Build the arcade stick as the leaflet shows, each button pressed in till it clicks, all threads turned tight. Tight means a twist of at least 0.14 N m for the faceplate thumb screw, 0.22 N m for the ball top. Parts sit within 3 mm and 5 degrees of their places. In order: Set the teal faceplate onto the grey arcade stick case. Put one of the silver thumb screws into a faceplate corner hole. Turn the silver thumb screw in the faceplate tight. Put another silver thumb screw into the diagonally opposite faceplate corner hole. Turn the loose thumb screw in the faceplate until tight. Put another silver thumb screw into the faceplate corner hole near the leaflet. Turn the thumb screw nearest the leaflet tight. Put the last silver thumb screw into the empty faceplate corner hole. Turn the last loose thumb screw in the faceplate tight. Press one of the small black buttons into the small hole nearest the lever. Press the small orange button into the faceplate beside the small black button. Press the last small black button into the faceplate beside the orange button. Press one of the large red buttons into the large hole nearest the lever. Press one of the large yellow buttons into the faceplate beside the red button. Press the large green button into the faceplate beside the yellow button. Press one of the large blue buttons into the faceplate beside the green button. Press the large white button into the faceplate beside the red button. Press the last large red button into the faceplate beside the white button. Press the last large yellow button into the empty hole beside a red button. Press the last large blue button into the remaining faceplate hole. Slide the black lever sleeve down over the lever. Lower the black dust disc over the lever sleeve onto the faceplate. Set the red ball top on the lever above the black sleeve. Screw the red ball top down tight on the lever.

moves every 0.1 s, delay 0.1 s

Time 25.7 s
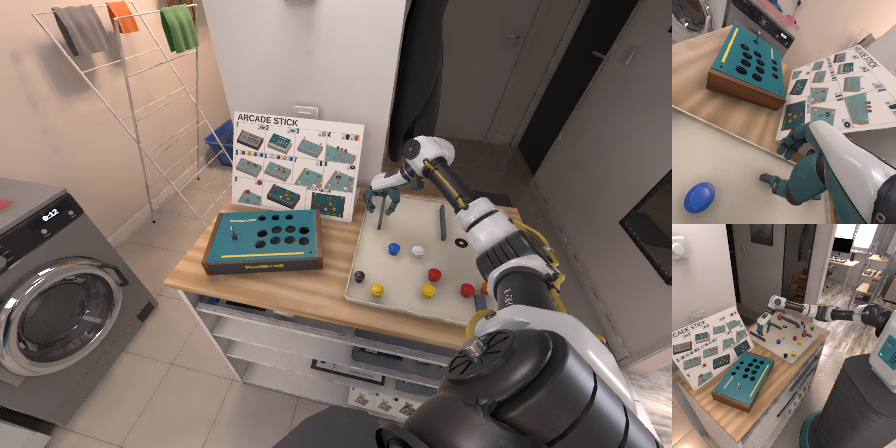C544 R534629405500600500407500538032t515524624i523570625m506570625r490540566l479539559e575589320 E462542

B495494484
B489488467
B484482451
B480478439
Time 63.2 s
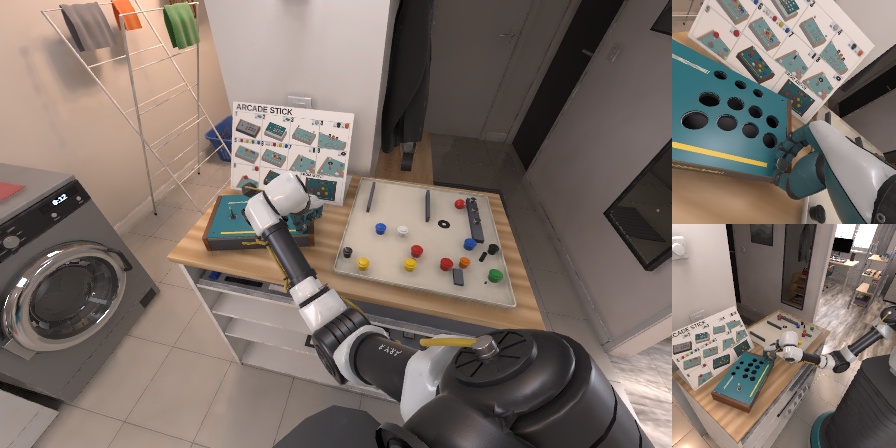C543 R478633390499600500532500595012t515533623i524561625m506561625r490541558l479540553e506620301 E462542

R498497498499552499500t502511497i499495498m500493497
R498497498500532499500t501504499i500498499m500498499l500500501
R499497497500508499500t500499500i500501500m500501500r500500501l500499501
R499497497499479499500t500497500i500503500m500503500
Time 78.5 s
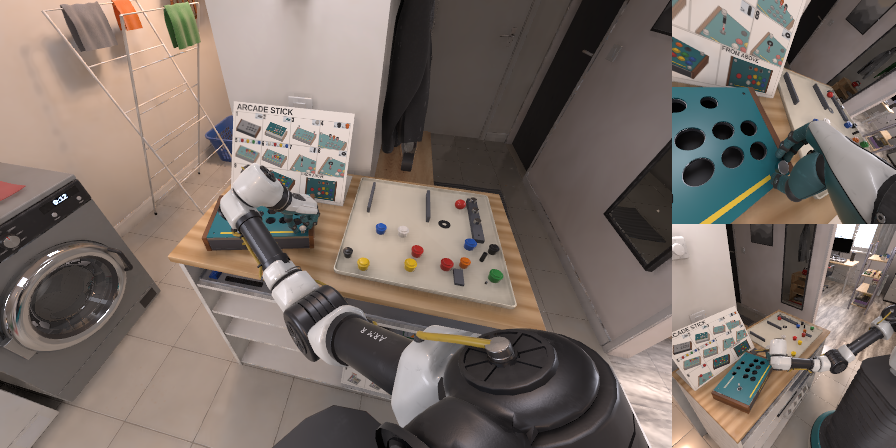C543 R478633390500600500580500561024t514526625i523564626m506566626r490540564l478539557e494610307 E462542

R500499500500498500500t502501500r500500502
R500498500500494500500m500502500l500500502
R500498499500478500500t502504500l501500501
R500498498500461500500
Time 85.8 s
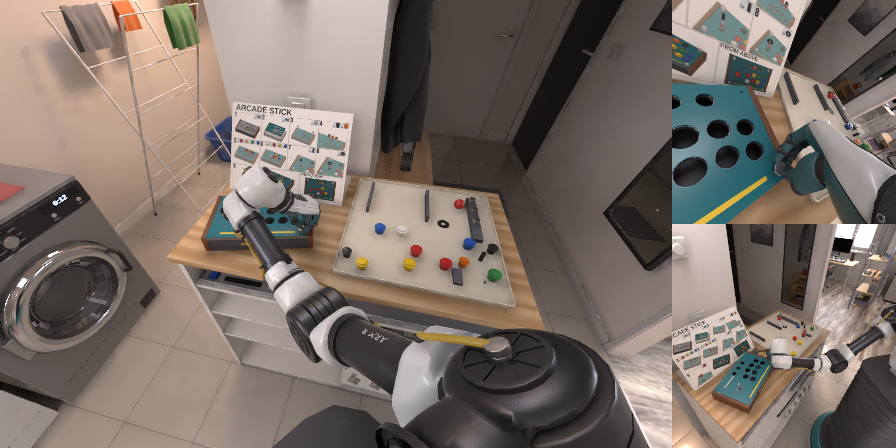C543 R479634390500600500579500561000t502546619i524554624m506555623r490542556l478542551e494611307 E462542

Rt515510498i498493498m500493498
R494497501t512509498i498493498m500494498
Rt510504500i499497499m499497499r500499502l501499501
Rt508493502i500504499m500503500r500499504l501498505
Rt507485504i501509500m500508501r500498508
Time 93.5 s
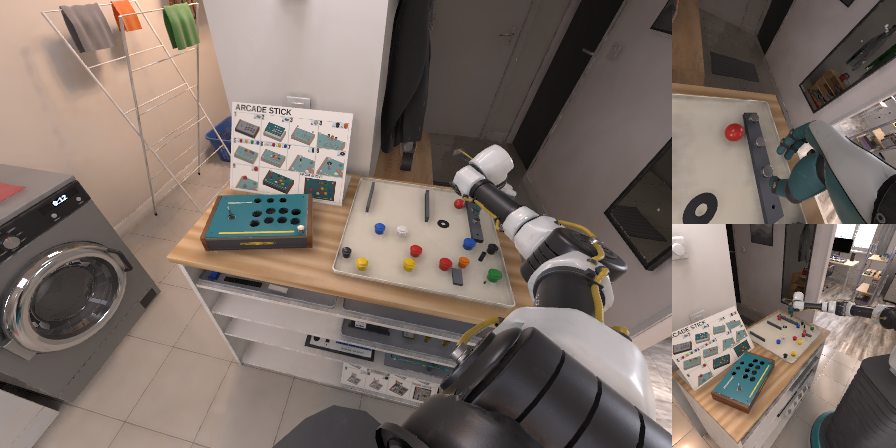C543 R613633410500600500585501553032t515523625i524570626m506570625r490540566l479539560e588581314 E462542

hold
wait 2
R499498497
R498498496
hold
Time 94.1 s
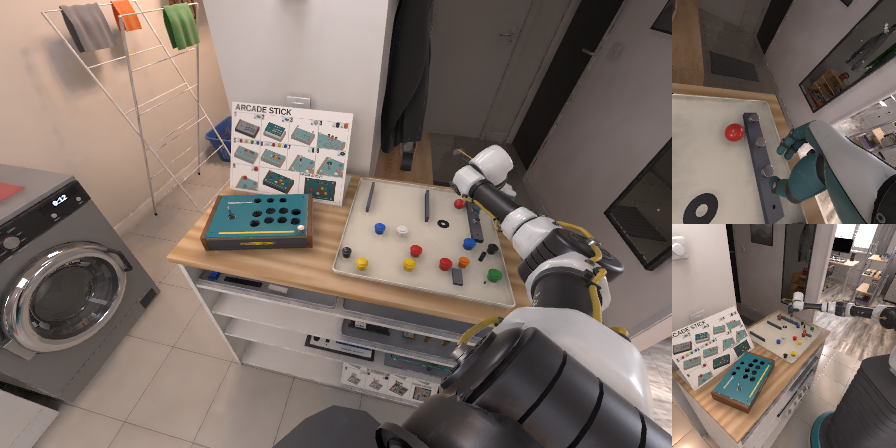C543 R613633410500600500585501553032t515523625i524570626m506570625r490540566l479539560e587582314 E462542

hold
hold
R498508497
R497518498501500499500
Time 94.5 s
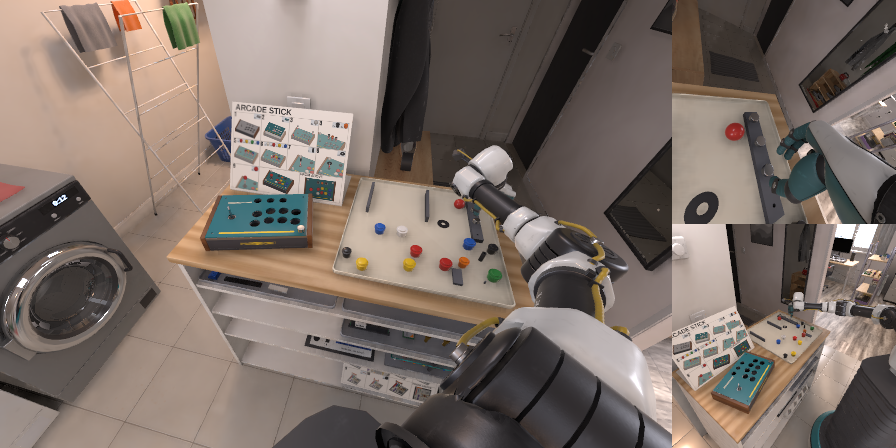C543 R613633410500600500585500553032t515523625i524570626m506570625r490540566l479539560e588581314 E462542

R497522498
R498517498
R499512498
R499508497500500500500
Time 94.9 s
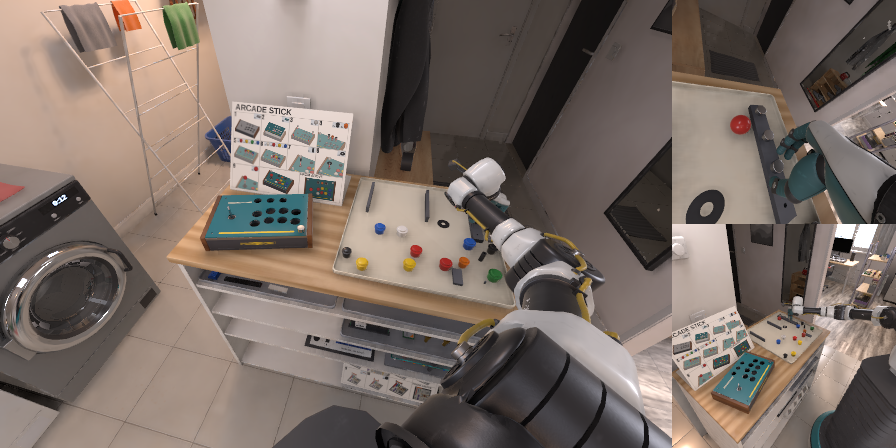C544 R612642410500600500585500553032t515523625i524570626m506570625r490540566l479539560e584587314 E462542

R499504497
hold
R499498498
Rt500507500i500493500m500494500
Rt500503499i500498499m500499499
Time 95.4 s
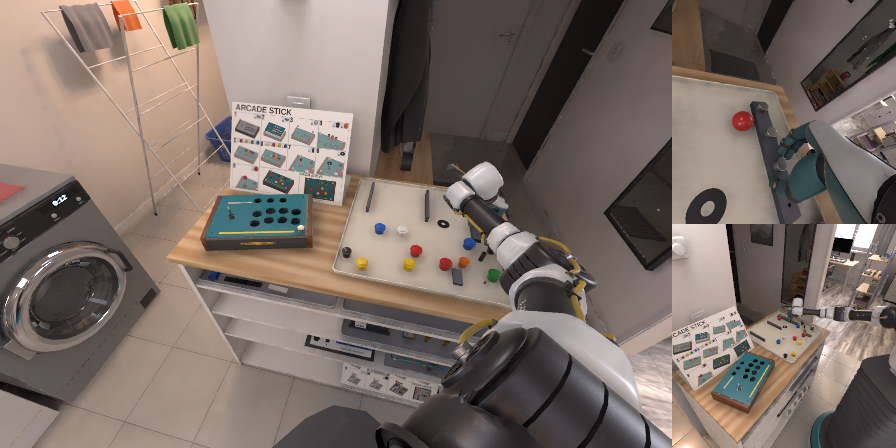C543 R612644410500600500585500553032t515523625i524570626m506570625r490540566l479539560e583589314 E462542

Rt500508498i500496499m500496499r500500499l500500499
Rt500505500i500495500m500495500r500500501l501500500
Rt499503500i500497500m500496500
Rt499502501i500496501m500496501
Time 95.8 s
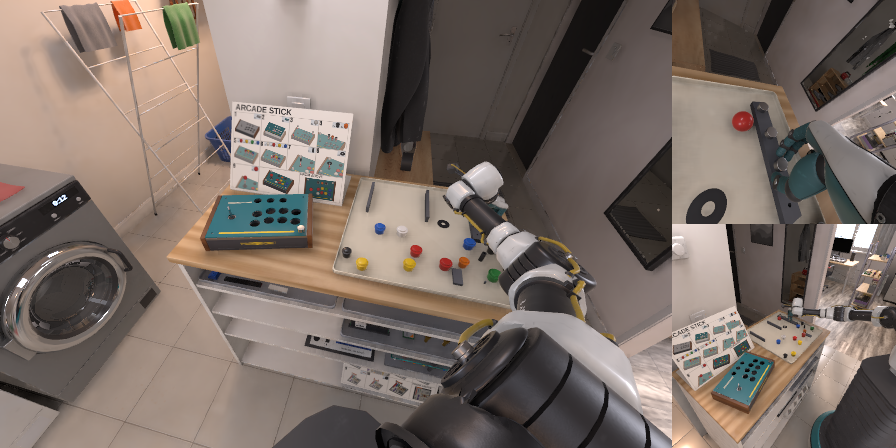C543 R612644410500600500585500553020t516530624i524565625m506566625r490540565l479539559e583590314 E462542

Ri500498500m500498500
Rt500505498i500497499m500498499r500500499l500500499
Rt501510497i499495498m500495498r500500497l500500497
Rt502513495i499494498m500494497
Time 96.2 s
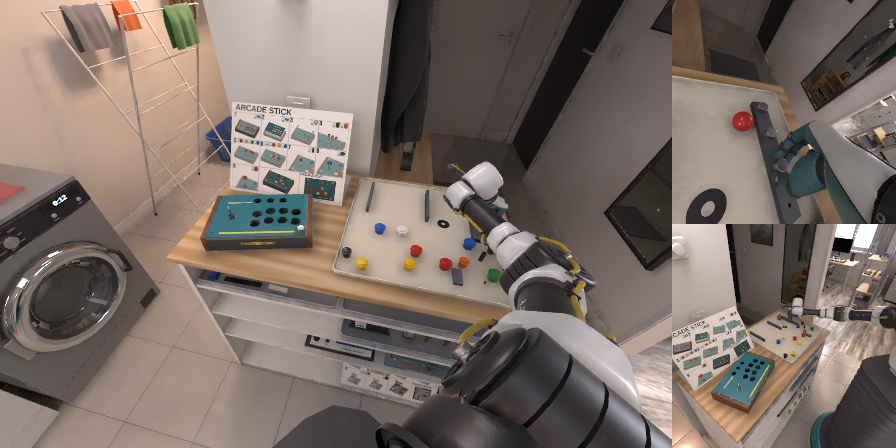C543 R612644410500600500585500553016t515531625i524562625m506563625r490540566l479539560e583590314 E462542

Rt501512496r500500497
Ri499494498m499494497r500500497l501500497
Rt501511497
Rr500500497
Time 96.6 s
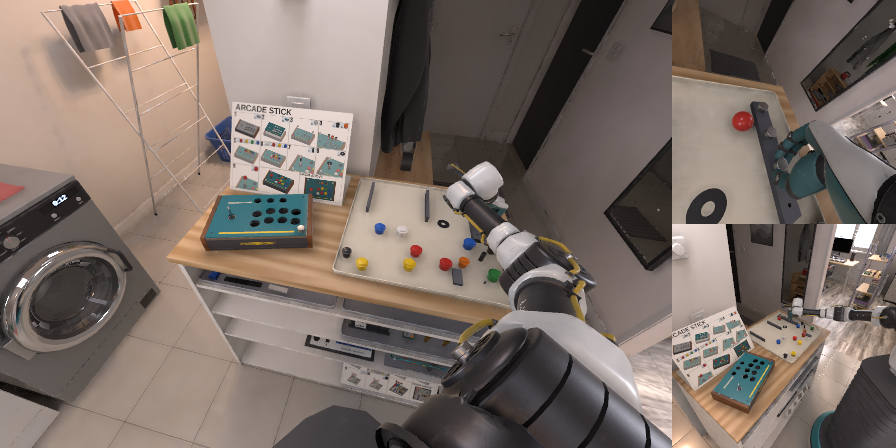C544 R612644410500600500585500553013t515534623i524561625m507562625r491540563l479539556e583590314 E462542

Rm500494498r499500497l500500498
hold
R499495498r500501497l500500498
R499490498
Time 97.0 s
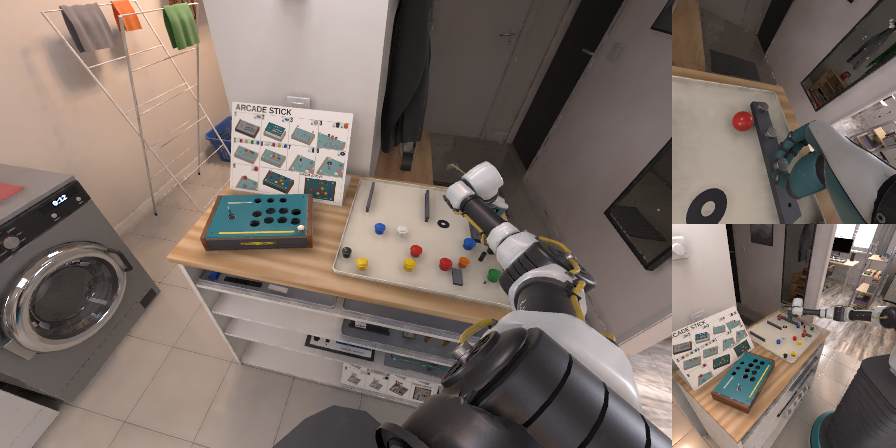C543 R612644410500600500585500553013t515533624i524561625m506562624r490540559l479539554e583590314 E462542

R499484498
R499479498500499500500r499501499l500501499
R498477500500495500500
R495476503500488500500
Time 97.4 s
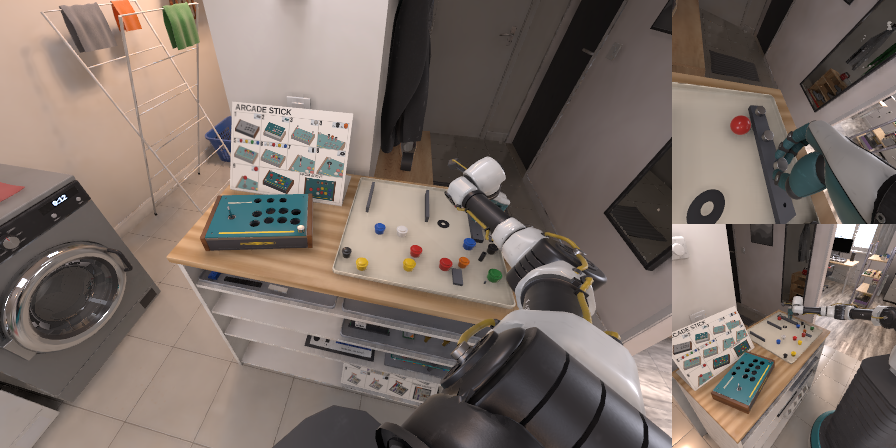C544 R612640410500600500585500553013t515533624i524561625m506562625r490541557l479539552e585586314 E462542

R488477507500482500500r500501499l500501499
R479477512500479500500
R470480516500479500500
R461481520500479500500
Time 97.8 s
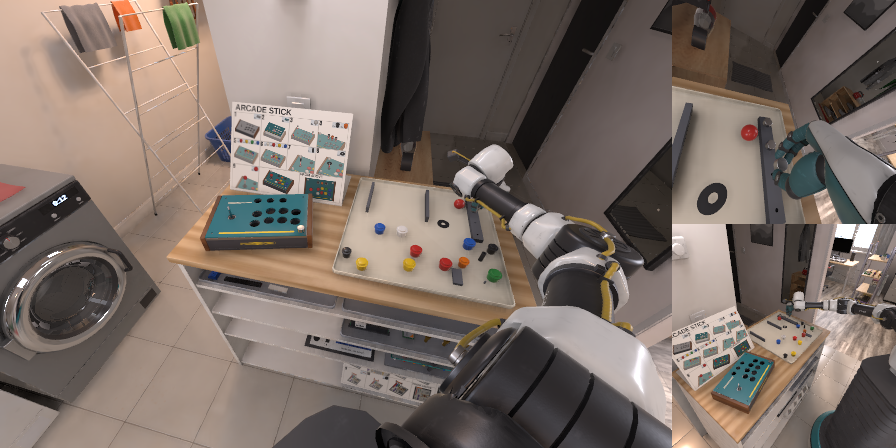C543 R608631414501600500572500570013t515533624i524561625m506562625r490542556l478541551e590578313 E462542

R455484520500479500500
R451486518500479500500
R449489515500479500500
R448490511500479500500
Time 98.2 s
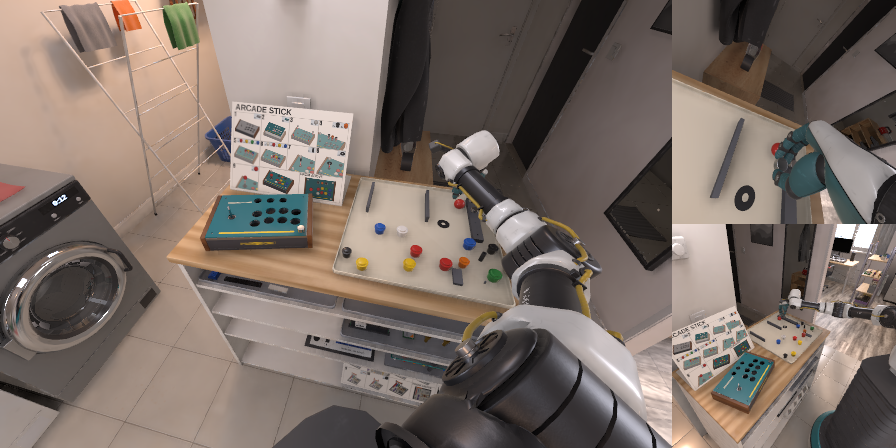C544 R592625422501600500549500587013t515533624i524561625m506562625r490542556l478541551e582584318 E462542

R448491508500480500500
R449492505500480501500
R449493502501479501500
R450494498501479501500
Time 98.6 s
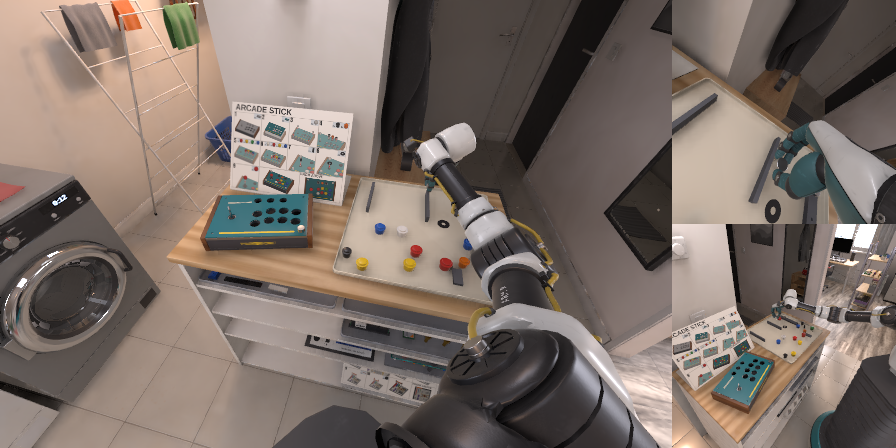C544 R572622426501600500523500597013t515533624i524561625m506562625r490542556l478541551e572590322 E462542

R452495495500479500500
R454495493500480500500
R453495492500479500500
R455496490500479500500
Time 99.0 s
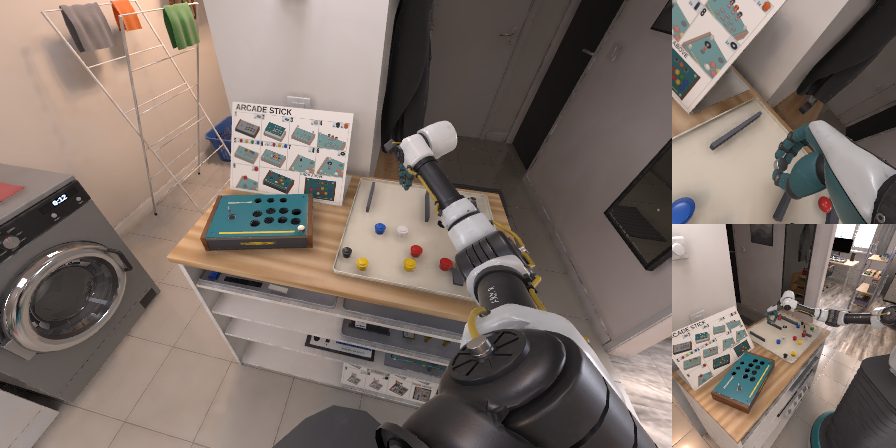C544 R553621425501600500494500600013t515533624i524561625m506562625r490542556l478541551e567593323 E462542

R457496488500479501500t500512496m500495498r500501500l500501500
R459497486500479501500
R459497485500479500500
R460497484500480500500
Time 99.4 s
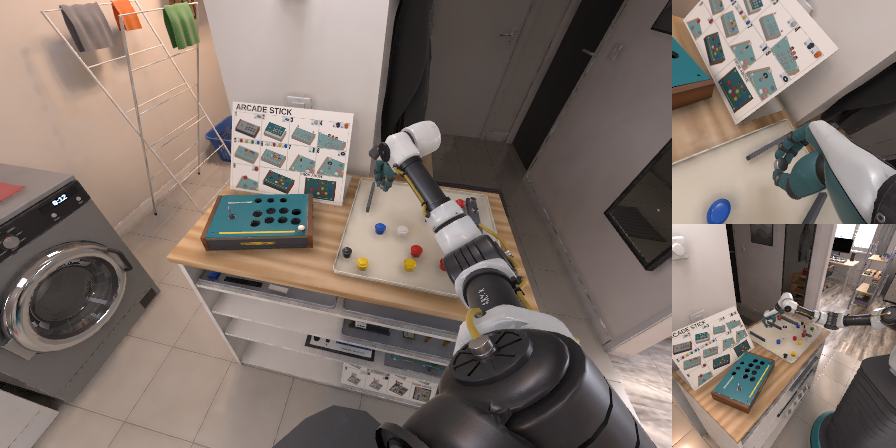C544 R536620421500600501466499594013t514533624i524561625m506562625r490543556l478542551e563596324 E462542

R461497483500479500500
R463498482499479500500
R464498481499479500500
R465498480499479501500
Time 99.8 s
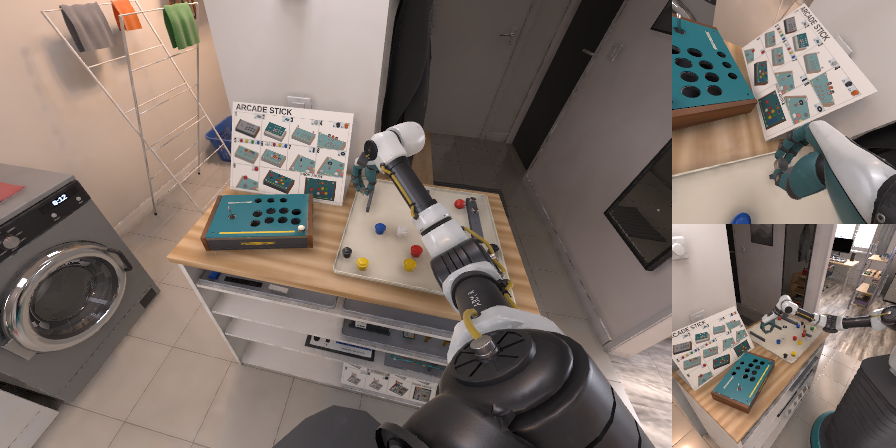C544 R520620416501600501441500581013t514533623i524561625m506562625r490543556l478542551e558598324 E462542

R466498480500479501500
R467499479500480501500
R468499478500480500500
R470499478500479500500
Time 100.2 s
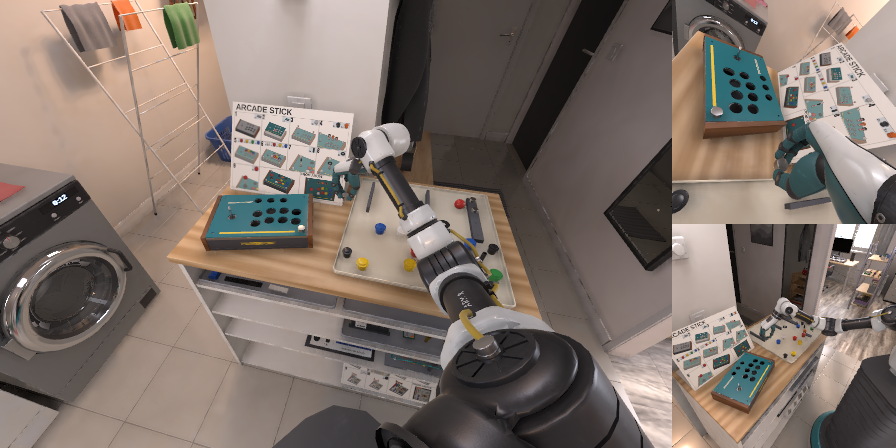C544 R507620408500600500421500561013t514533623i524561625m506562625r490543556l478542551e552601325 E462542

R471499478500479500500
R472500479500479500500
R473500479500480500500
R475501478500479500500
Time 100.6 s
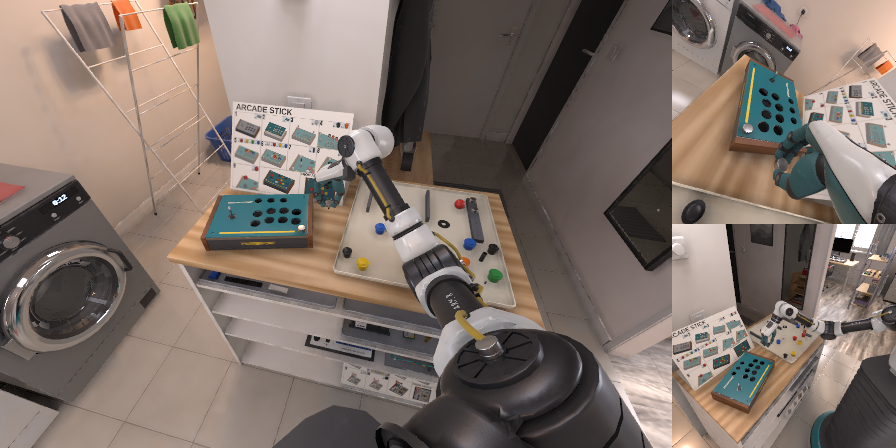C544 R495621400500600501407500536013t514533623i524561625m506562625r490543556l478542551e545603325 E462542

R477501479500479500500
R479502480499479500500
R482503482499480500500
R486504485499479500500
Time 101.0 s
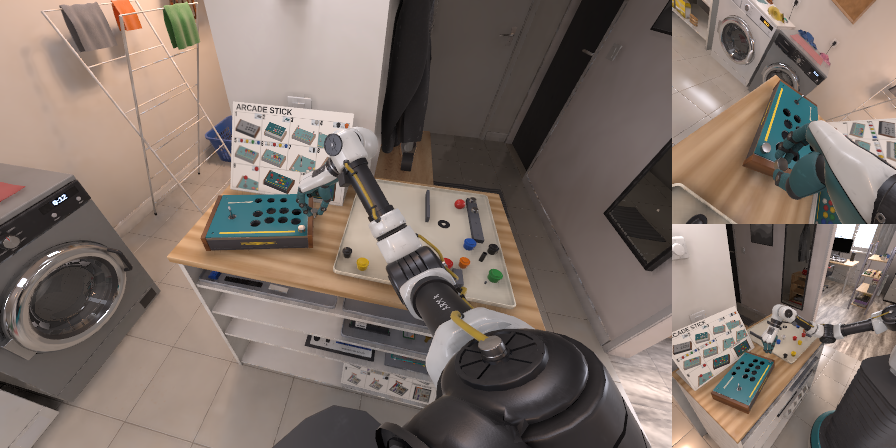C543 R486622393500600501400500509013t514533623i524561625m506562625r490543556l478542551e538604325 E462542

R492504490500483500500
R496501495
hold
hold
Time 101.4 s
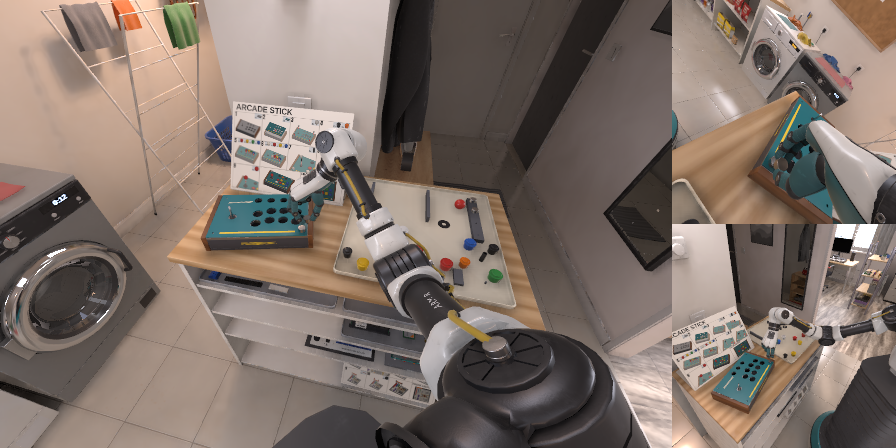C544 R482624389500600500401500486013t514533623i524561625m506562625r490543556l478542551e533603326 E462542

hold
Rt502511497i499494498
R500498499
hold
R501498499
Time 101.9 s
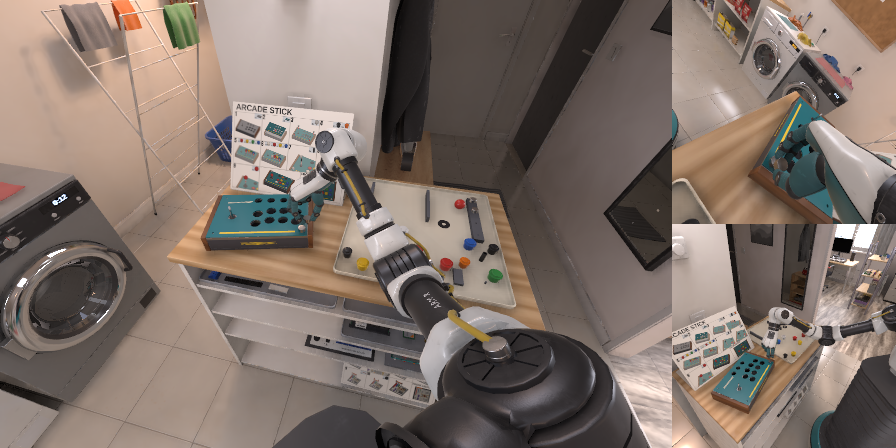C544 R482624389500600500401500487013t515533624i524561625m506562625r490543556l478542551e533603326 E462542

hold
R500498499
hold
hold
B504500502
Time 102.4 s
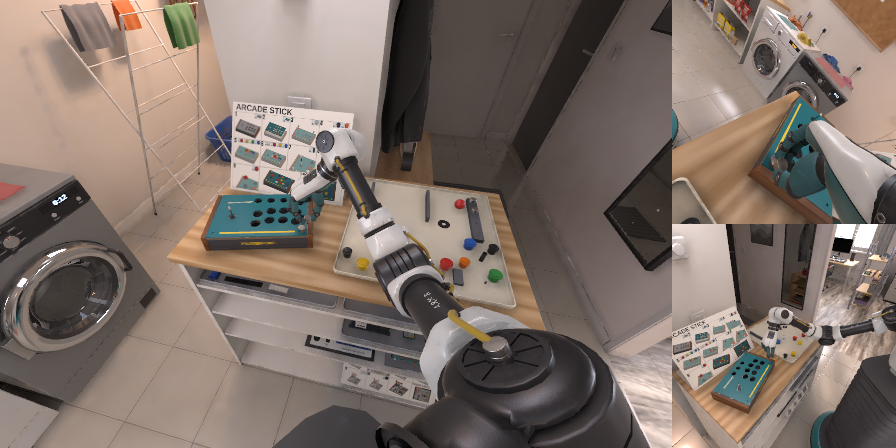C544 R483624389500600500401500487013t515533624i524561625m506562625r490543556l478542551e533603326 E462542

B511501504
B518501507
B525501510
B532501514
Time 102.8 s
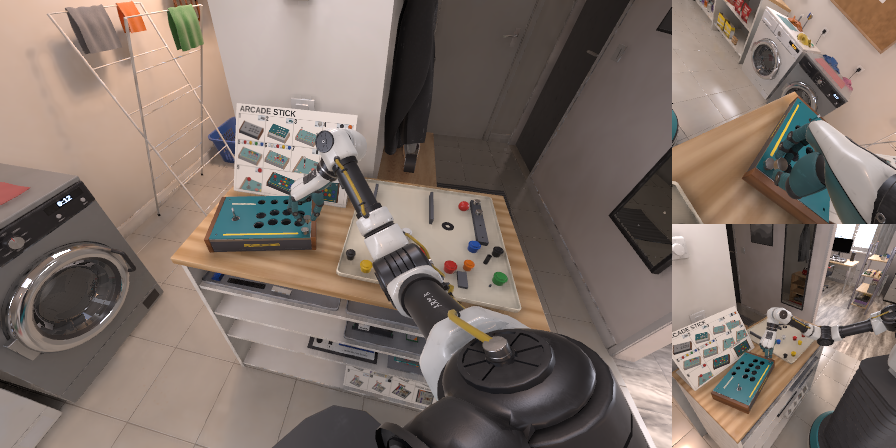C543 R482623390500600501401500487013t515533624i524561625m506562625r490543556l478542551e531603327 E462542

B538502516
B542503517
B545503518
B546503519
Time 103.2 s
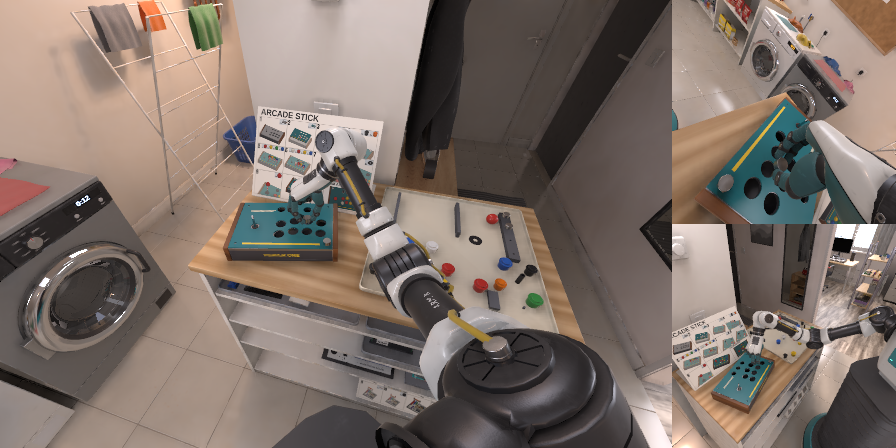C543 R482624389500600500401500487013t515533624i524561625m506562625r490543556l478542551e532603326 E462542

B547503520
B546503519
B544502518
B540502517
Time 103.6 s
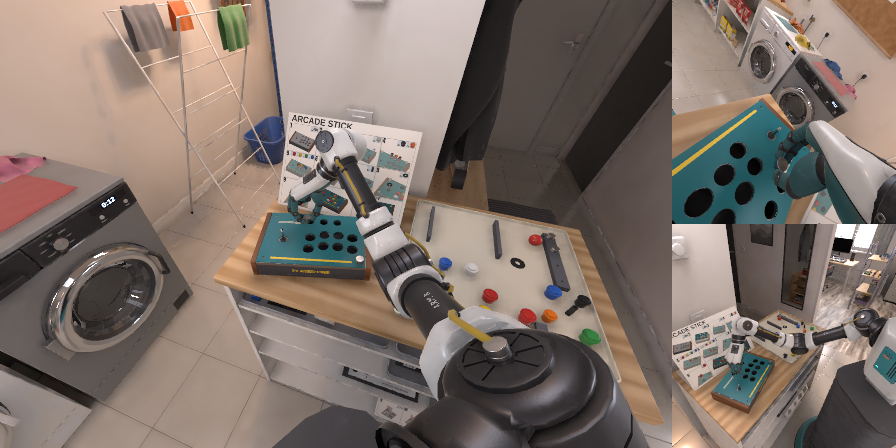C544 R482624389500600500401500487013t515533624i524561625m506562625r490543556l478542551e532603326 E462542

B535502515
B529502512
B523501509
B516501507
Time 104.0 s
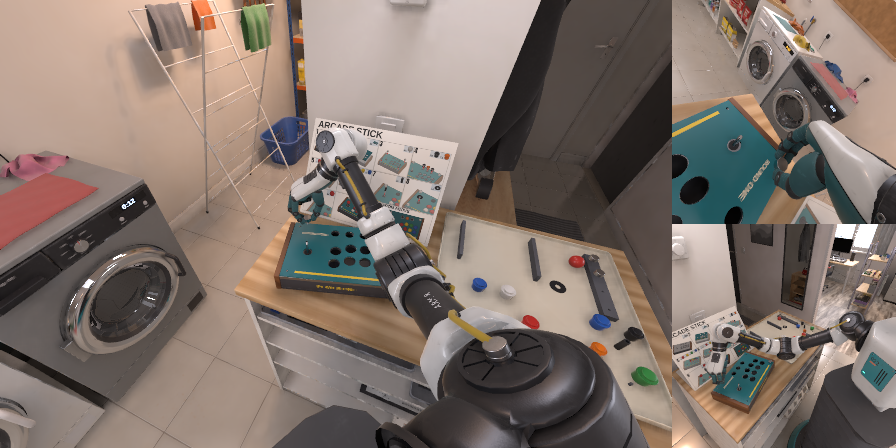C544 R483624388500600500401500487013t515533624i524561625m506562625r490543556l478542551e534603325 E462542

hold
hold
hold
hold
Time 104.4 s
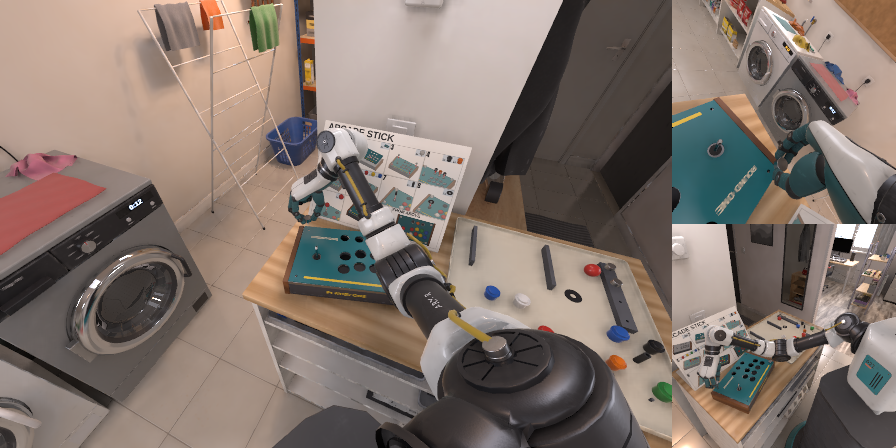C544 R483624388500600500401500487013t515533624i524561625m506562625r490543556l478542551e534603325 E462542

hold
hold
hold
hold
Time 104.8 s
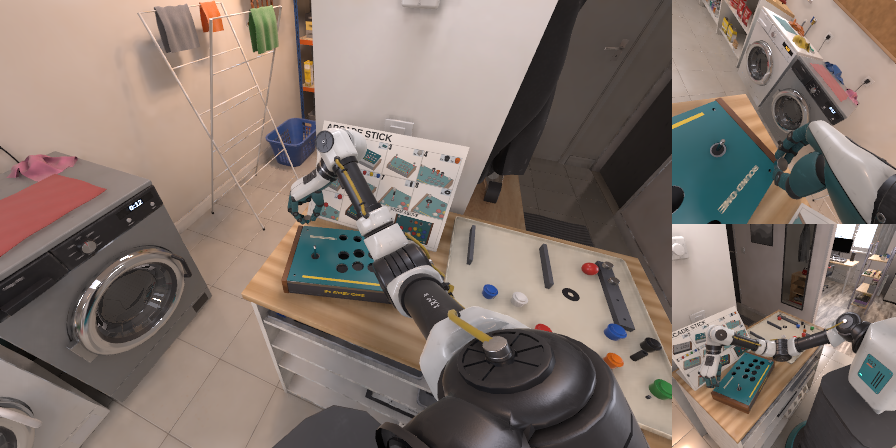C543 R482624389500600500401500487013t515533624i524561625m506562625r490543556l478542551e532603326 E462542

hold
hold
hold
R499504500
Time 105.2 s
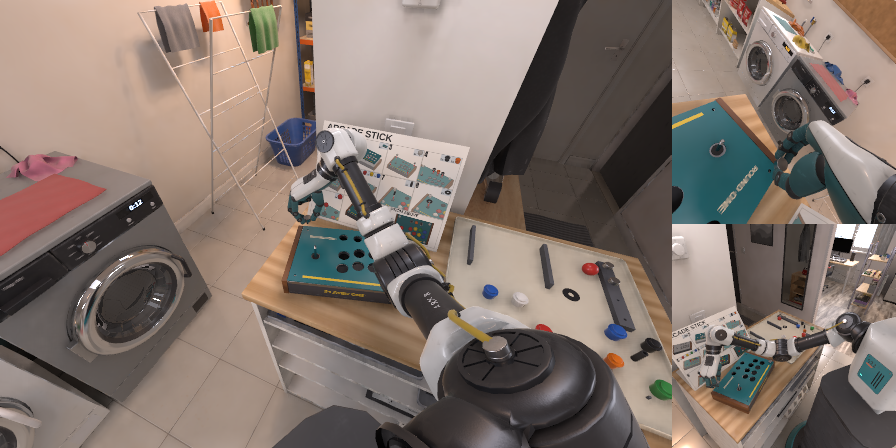C543 R483624389500600500401500487013t515533624i524561625m506562625r490543556l478542551e533603326 E462542

R498510502
R498512501
R499509500
hold
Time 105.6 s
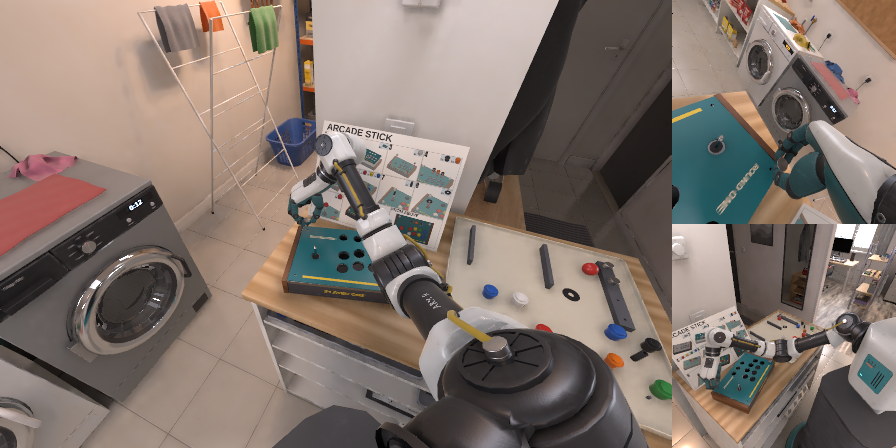C544 R482627390500600500401500487013t515533624i524561625m506562625r490543556l478542551e532604326 E462542

hold
R500499498
hold
hold
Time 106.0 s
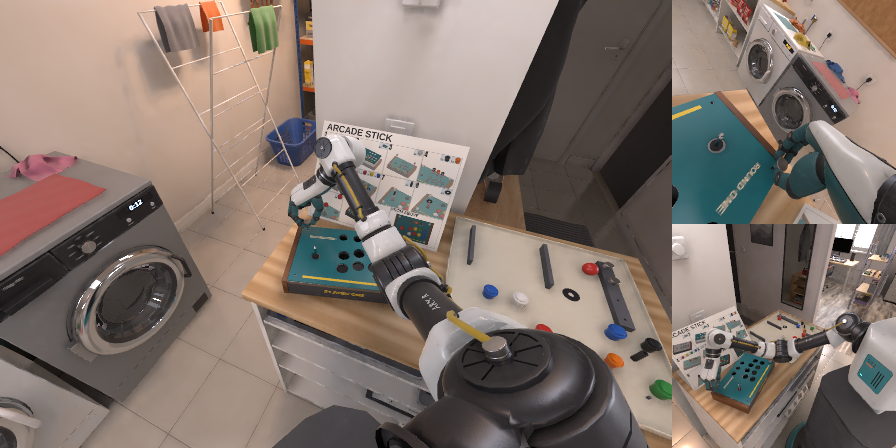C544 R482629390500600500401500487013t515533624i524561625m506562625r490543556l478542551e532604325 E462542

R500502499
R500505498499500501500
R500506498
R500504499
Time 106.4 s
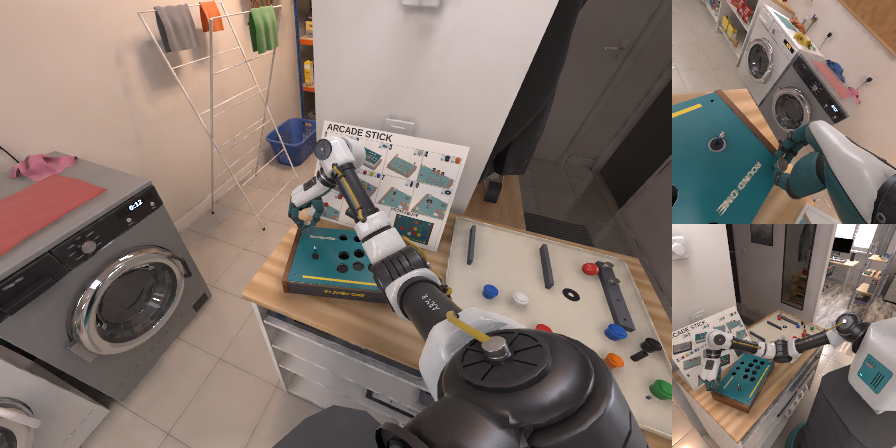C544 R482630390500600500401500487013t515533624i524561625m506562625r490543556l478542551e532604325 E462542

hold
R499500498
hold
hold
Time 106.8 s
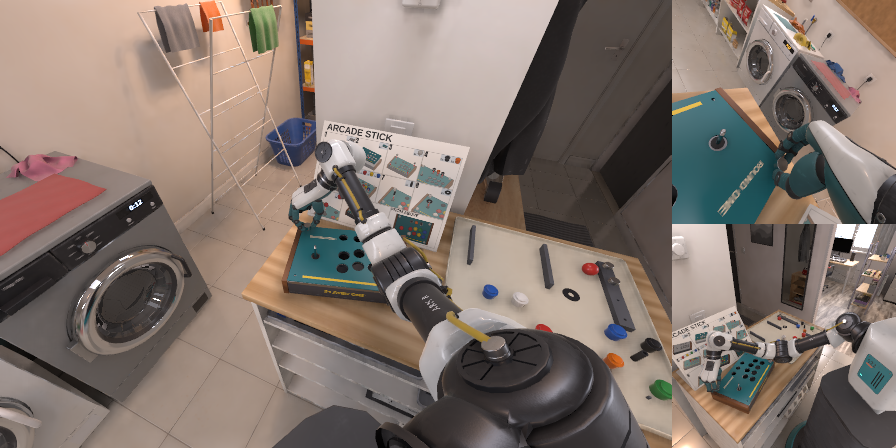C544 R482632390499600499401499487013t515533624i524561625m506562625r490543556l478542551e532605325 E462542

hold
R500499499t502514495i498492497m500494498
R500501499
R499502499t502515495m500493498
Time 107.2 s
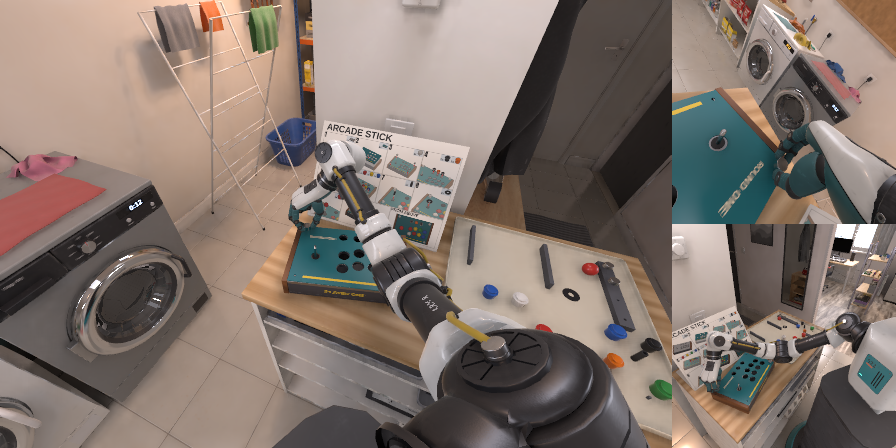C544 R482632390499600499401499487013t515533624i524561625m506562625r490543556l478542551e532605325 E462542

R499502499500503500500
R500501499500521499500
R500501499500541499500
R500500498500553499500
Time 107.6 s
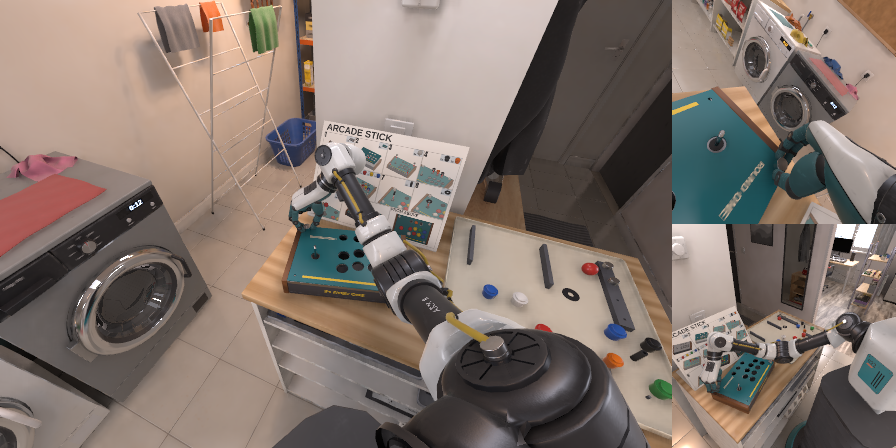C543 R482633390500600499400500496013t515533624i524561625m507562625r490543556l478542551e533607323 E462542

R500500498500556500500
R499500499501556500500
R499500499501557499500
R499500499500557499500
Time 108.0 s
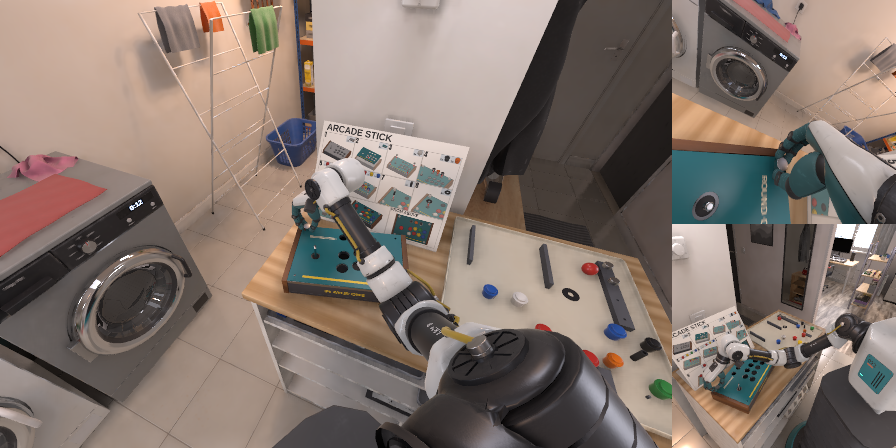C543 R482633390499600499423500563013t515533624i524561624m507561625r490543556l478542551e535618312 E462542

R499500499500557499500
R499500499500556499500
R499500499500556499500
R499500499500557499500
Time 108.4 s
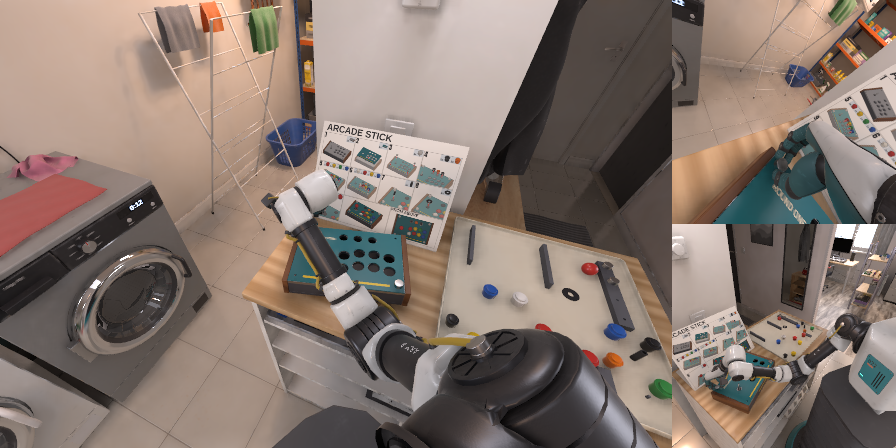C543 R482633390499600499487501599013t515533624i523561624m507561625r490543556l478542551e517622304 E462542

R499500499500557499500
R499500499500557498500
R500500499500553499500
R500499499500535499500
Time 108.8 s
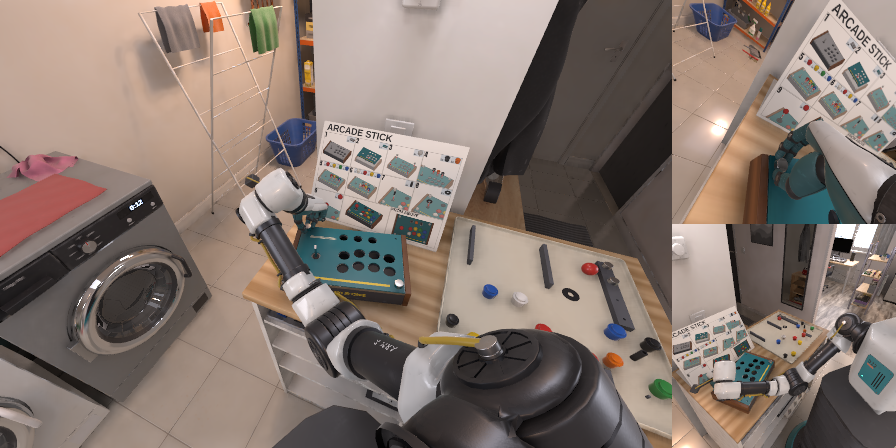C543 R481633390499600500560501580013t515533624i523561624m506561625r490543556l478542551e501616305 E462542

R500499499500516499500
hold
hold
R500498498500498500500t502512497i499495499m500495498
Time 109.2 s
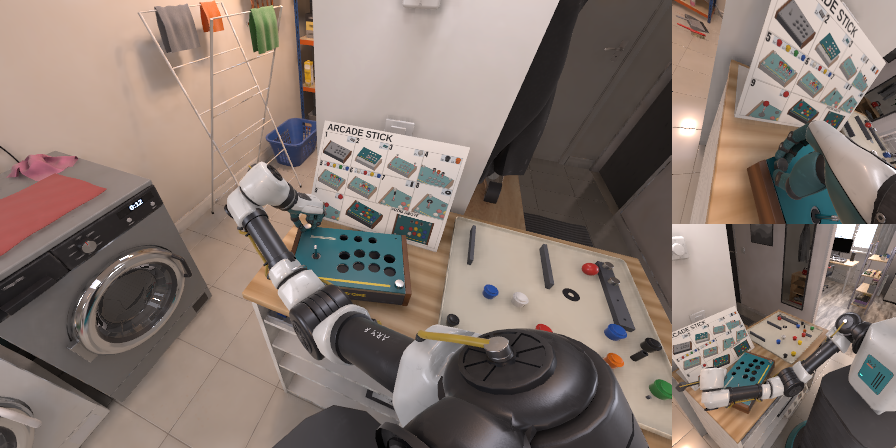C543 R482633390500600500581500558013t514533624i523560624m506562625r490543556l478542551e496611308 E462542

R500497498500493500500t500504499i500498499m500498499
R500497497500476500500t500499500i500501500m500501500
R500498498500459501500t500497500i500503500m500503500
R501498498500447501500t500496500i500504500m500504500
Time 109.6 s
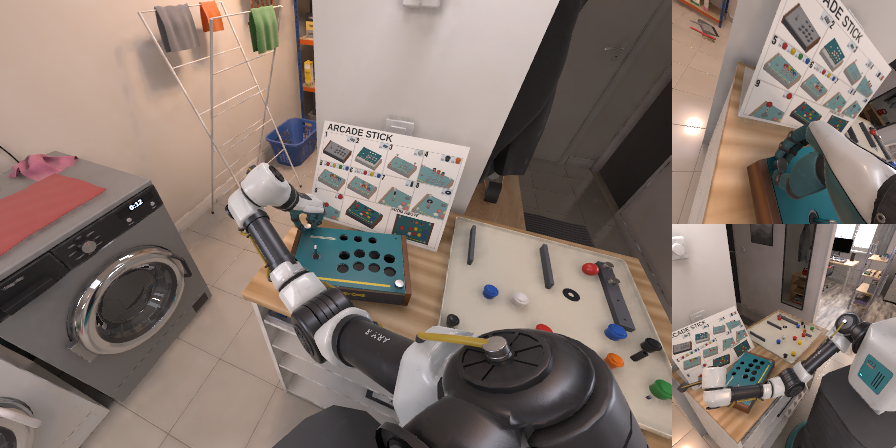C543 R482633390500600499573501568014t515532624i524562625m506563625r490543556l478542551e498613306 E462542

R501497498500445500500
R501498498501444500500t500497500i500501500m500503500r500499501l500499501
R501498499501445501500t500497500i500501500r500498504l500500503
R501498499500445501500i500502500r500499503l500499504
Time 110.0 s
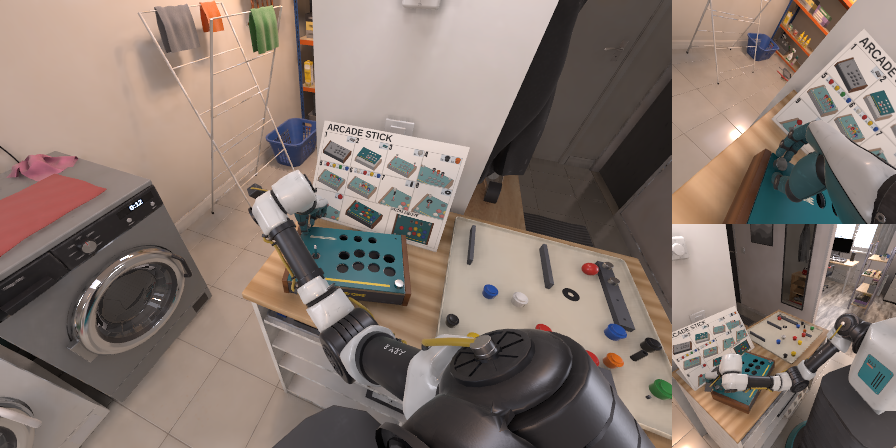C543 R482633390500600499509501600022t514529624i524565625m507566625r490543556l478542551e511622302 E462542

R500497499500445501500r500499507l501498506
R500498499500444501500r500499505
R501498499500444501500i500501501r500500504l500499502
R501498499499444501500r500500502l500500502
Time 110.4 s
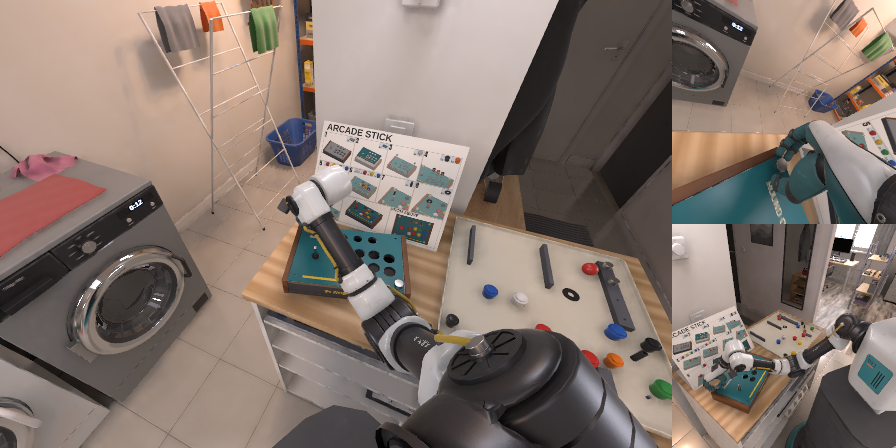C543 R482633390500600500439500579026t514526624i524567625m507568625r490541563l478540557e530620309 E462542

R500498500499445501500t501504500i500496500m500495500r500500502
R500498500499445501500i500495500
R500497500500448501500i500495500m500495500
R500496499500467501500t500503500i500496500m500495500l501499501
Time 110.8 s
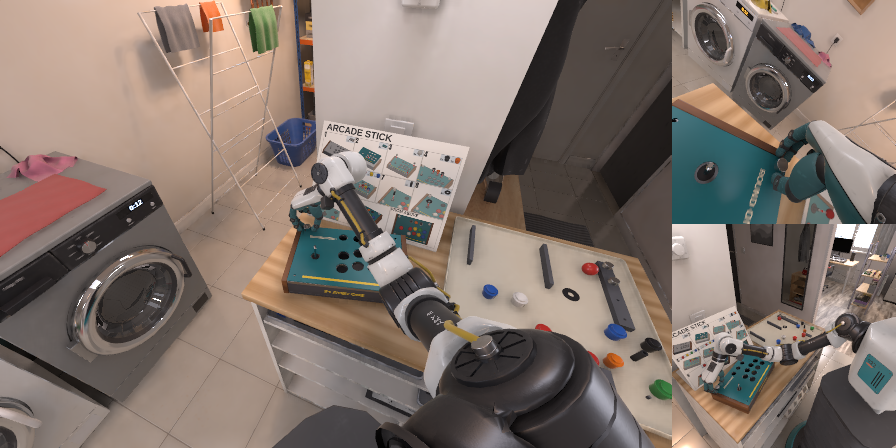C543 R482633390501600500401501516020t515529624i524565625m507564625r490540565l478540559e535610320 E462542

R500497498500492501500i500496500m499500500
R501498498499521500500t500499500i500499500m500499500
R501498498500542500500t501505499i499497499m500498499r500500499l500500499
R500499497500553500500t501511497i499494498m500493498r500500497l500500497
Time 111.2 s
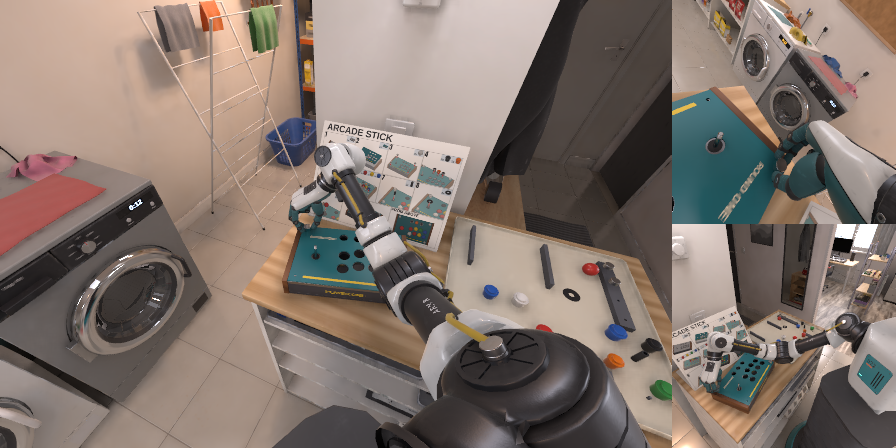C544 R482633390500600500400500498016t515530624i524562626m506562625r490540566l479539560e534607323 E462542

R500499497500555500500t502515495i498492497m499491496l501500497
R499498498500555500500r500500497
R499498499500556499500t502513496i498491497m500490496r500500497l501501497
R499498499500556499500
